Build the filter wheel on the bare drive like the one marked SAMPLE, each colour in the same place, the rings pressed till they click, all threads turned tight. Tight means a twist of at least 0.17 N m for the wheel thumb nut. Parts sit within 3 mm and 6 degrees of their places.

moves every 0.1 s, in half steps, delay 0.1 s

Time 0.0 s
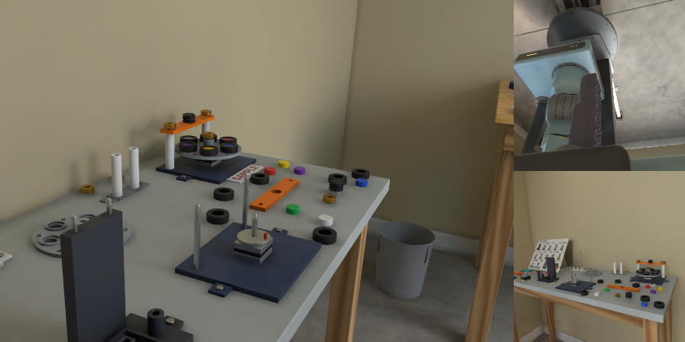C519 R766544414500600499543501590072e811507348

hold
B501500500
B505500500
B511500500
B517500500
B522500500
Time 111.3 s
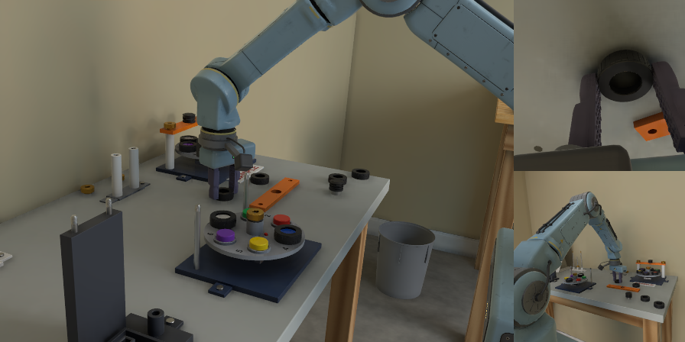C519 R486592473500600500572500569037e548494449

R500500500500500500490
hold
hold
R500482500
R500462498
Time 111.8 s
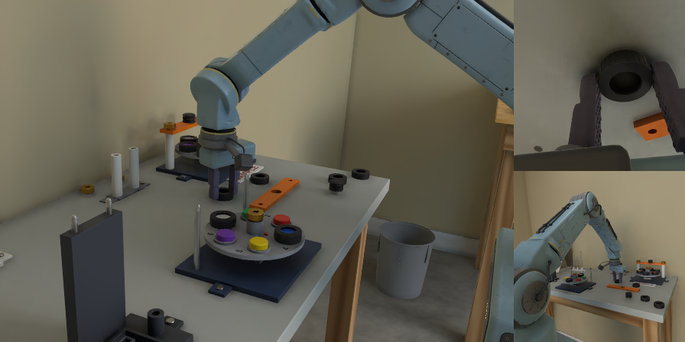C519 R486590473500600500572500569036e549494449

R501438482502498500500
R502426462500496498500
R504422432500492498500
R505432408500488500500
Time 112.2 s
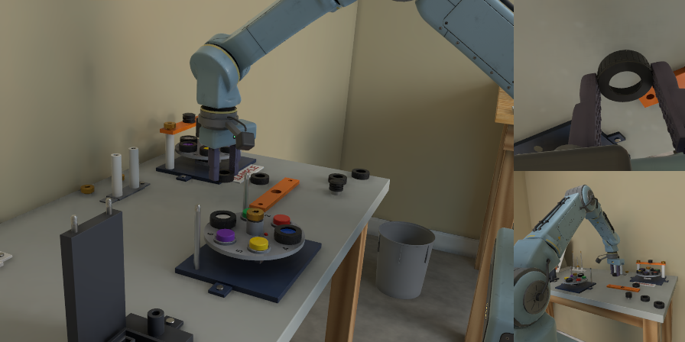C519 R487575465500600500570500571036e554485442

R506446392500486500500
R507458386500486500500
R507470382500486500500
R506480378498486500500
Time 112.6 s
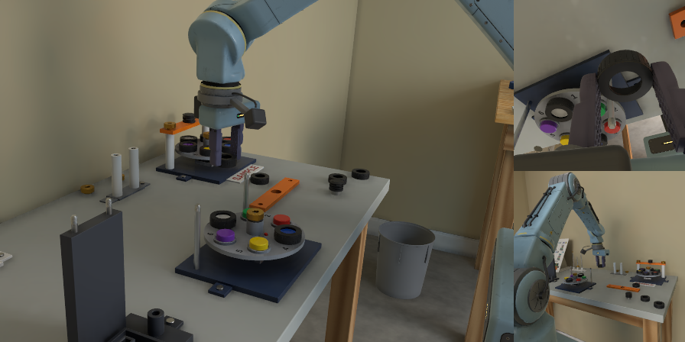C519 R488566443500600501563500578036e560477430

R506496380498486500500
R507510382500484500500
R508528392500486500500
R504546416500490500500
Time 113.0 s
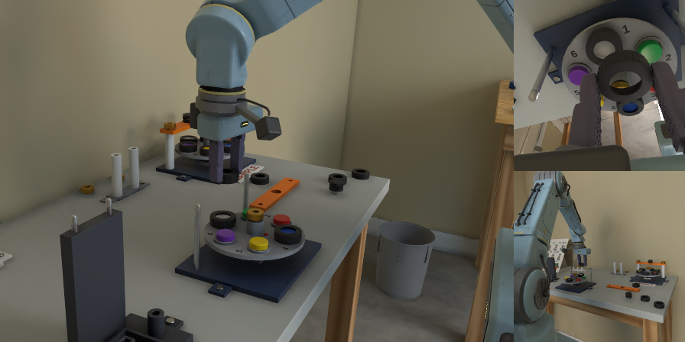C519 R490566417500600500554500584036e561476419

R502554446500494500500
R502548472500496500500
R501528494
hold
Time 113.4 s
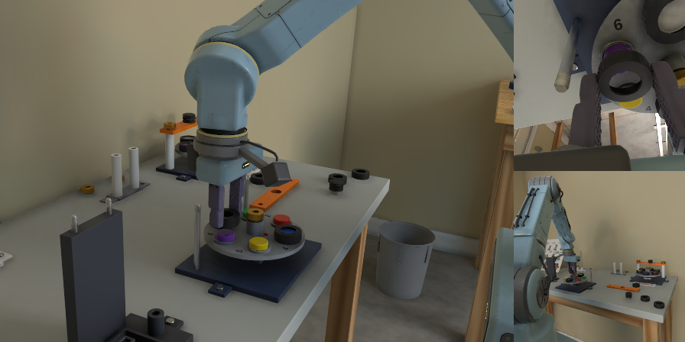C519 R491577406500600500550500587036e558480415

hold
hold
R500508498
R501518496
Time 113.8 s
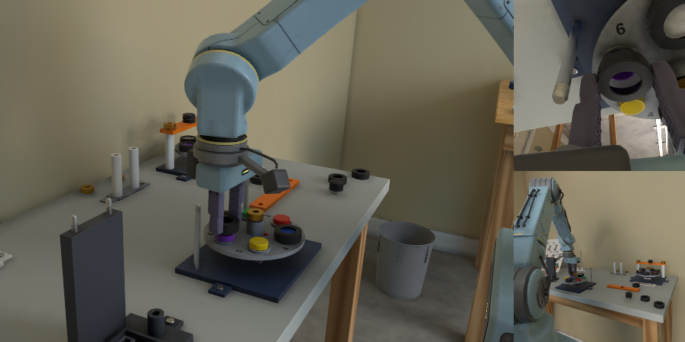C519 R491578406500600500550500587036e557480415

R500520498
R500518500
hold
hold
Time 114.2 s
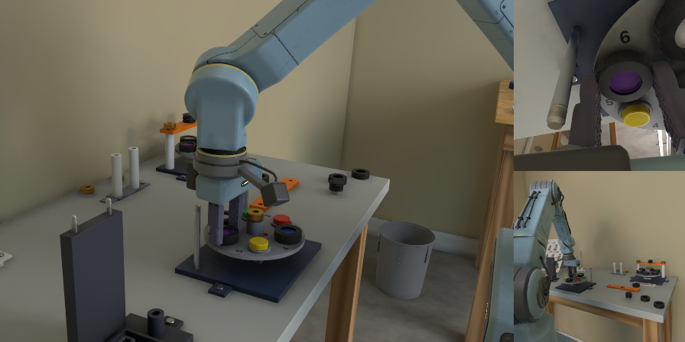C519 R491581406500600500550500586036e556481414

hold
R498504500500500500510
R498504498500500500506
R498502498
R498494498
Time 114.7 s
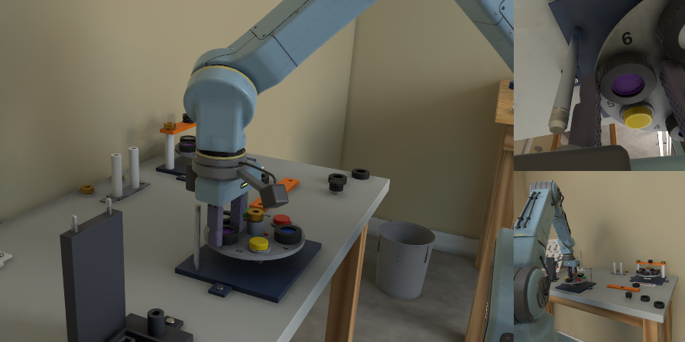C519 R491581406500600500550500586042e556482414

R500478500
R500460502500500500505
R502436512500502500500
R504418527500506500500
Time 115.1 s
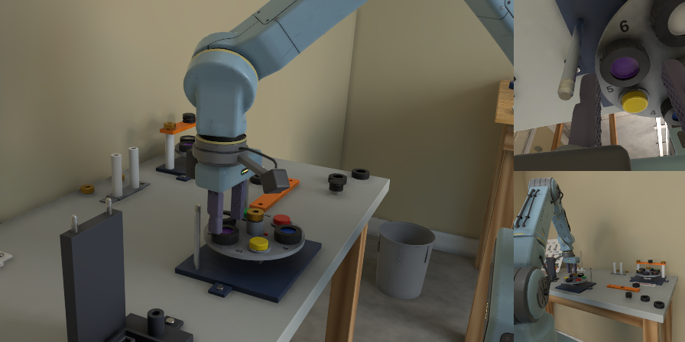C519 R491573407500600501551500586047e559478415

R509420560500512500500
R513436591500516500500
R514464611498518500500
R517488618498520500500
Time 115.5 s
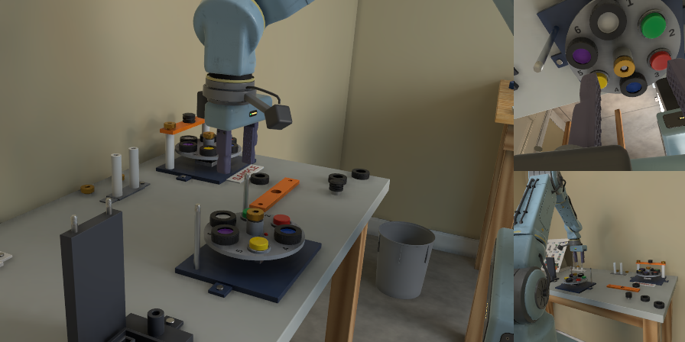C519 R493559425500600500560500580047e566471423

R517508620500522498500
R517518620502522500500
R517526620500520500500
R517532620500520500500
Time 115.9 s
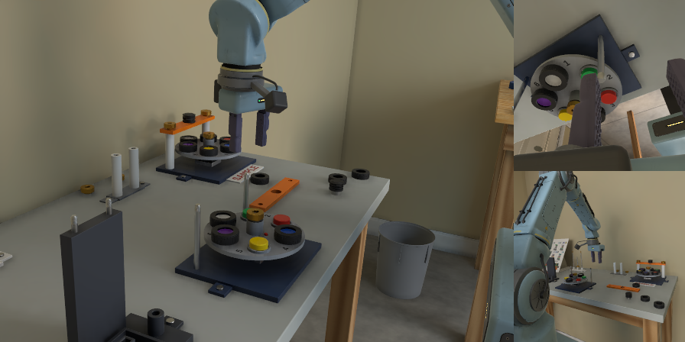C519 R497563455500600500574500568047e566472434

R515540615500520500500
R516544613500520500500
R516548613500520500500
R517552608502520500500
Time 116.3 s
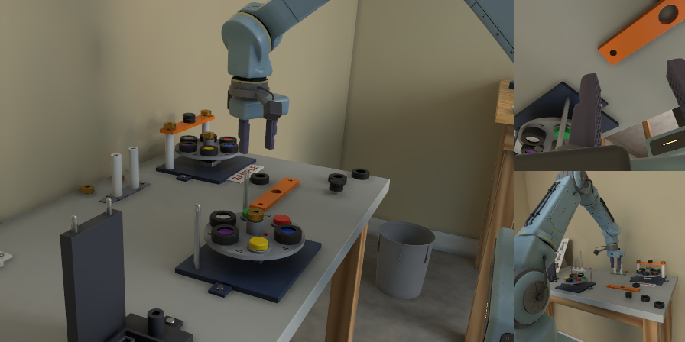C519 R499572477500600500582500557047e562478447

R516556597502518500500
R513556589500516500500
R507548562500512500500
R505540537
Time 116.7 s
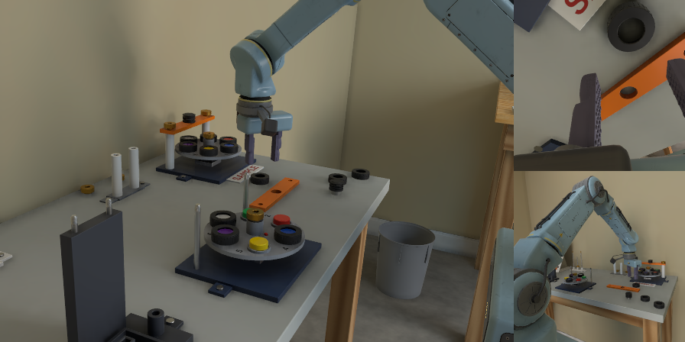C519 R502584496500600500589500547047e557487458

R502522514502502500500
R501508504500502500500
hold
hold
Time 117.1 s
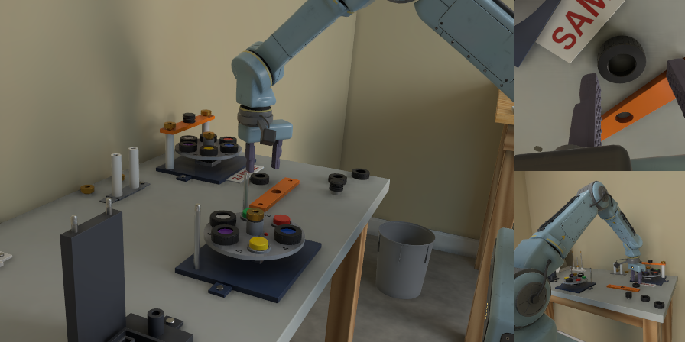C519 R502587498500600500589500545047e556489460

R498516498
R496530497
R496528499
R498514500500500500484
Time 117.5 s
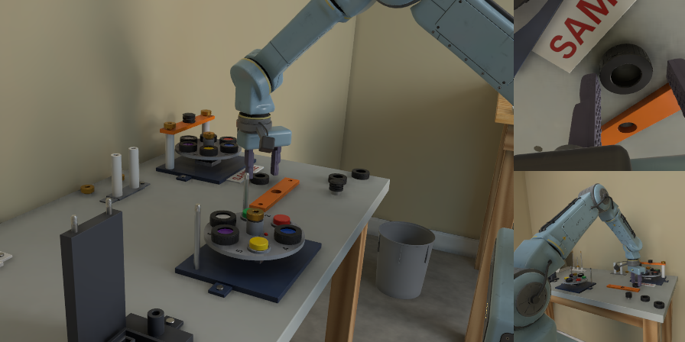C519 R502591498500600500589500545047e555492460

R502504500
hold
hold
hold
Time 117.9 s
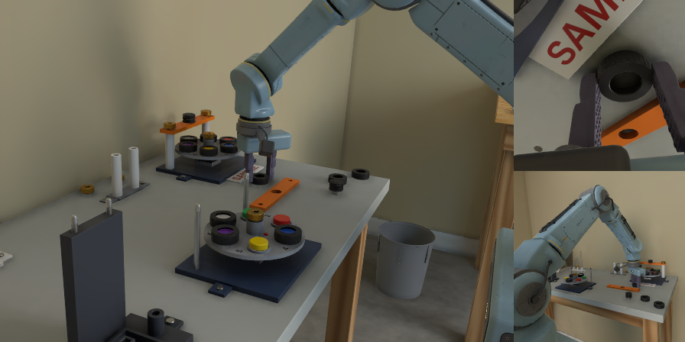C519 R502592498500600500589500545037e555492461

hold
hold
R500482500500500500490
R501464496500498500500
R504450470500494500500
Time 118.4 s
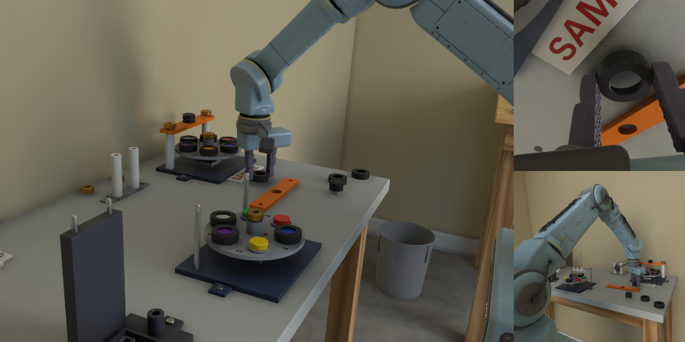C519 R502587497500600500589500546036e556490460

R507446438500488500500
R507452408500482500500
R510466390500478500500
R511476384500476500500
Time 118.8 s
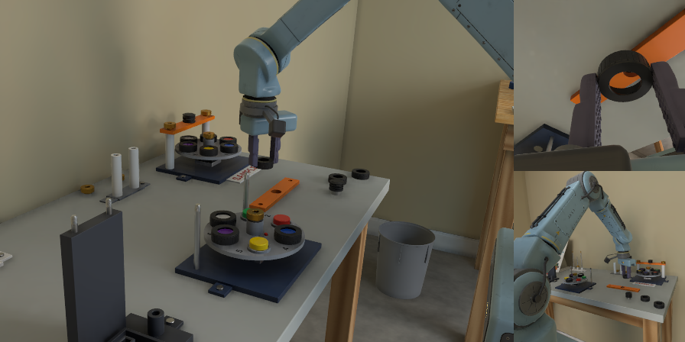C519 R505577476500600500581500559036e562478448

R511480382500476500500
R512486378500474500500
R512492378500474498500
R512494378500474498500
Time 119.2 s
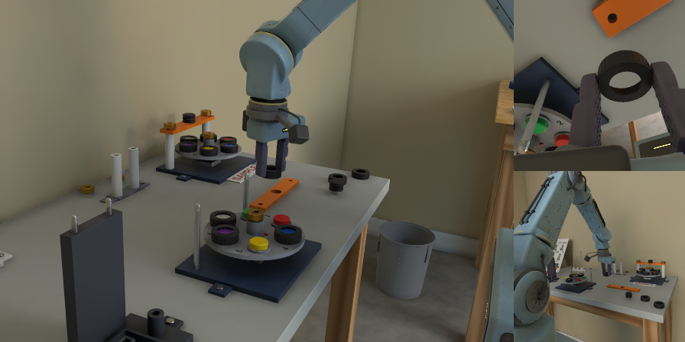C519 R508575449500600501568499574036e567471435

R511498382498476500500
R511502386498478500500
R511506397500480500500
R508510420500484500500
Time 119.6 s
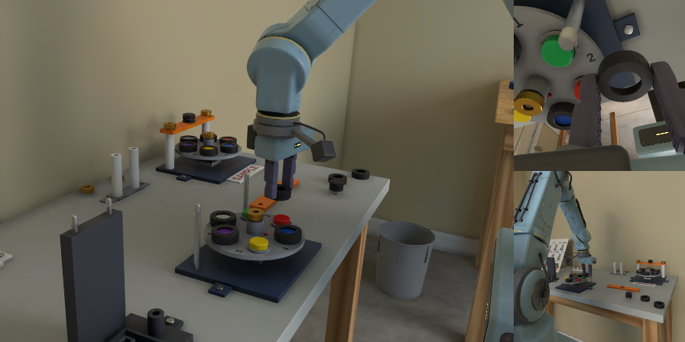C519 R511575426500600501555500584036e570469425

R506512446500488500500
R502510474
hold
R500500500
